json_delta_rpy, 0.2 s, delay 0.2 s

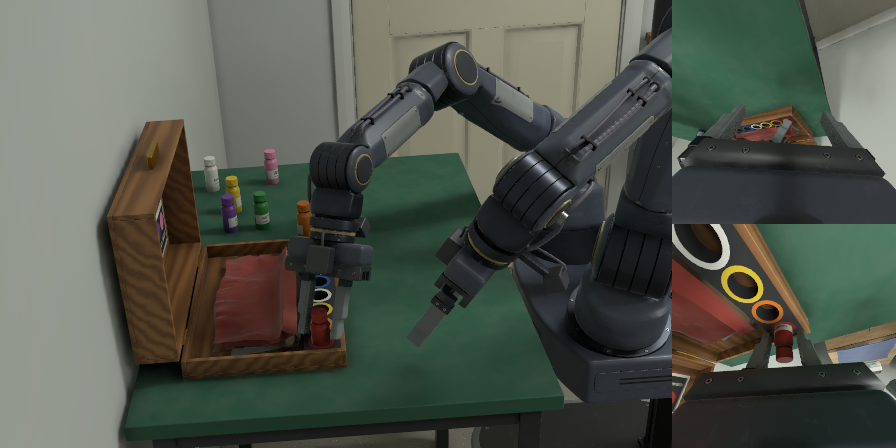R 527 280 50, 19 43 -88, -91 41 0, 37. L 374 350 110, 45 -27 -85, 52 85 0, 110. Base. Camera 508 1302 734, -1 -89 -46, -100 4 -6

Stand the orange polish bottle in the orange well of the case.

{"right": {"position": {"x": -0.5, "y": -0.6, "z": 2.7}}}
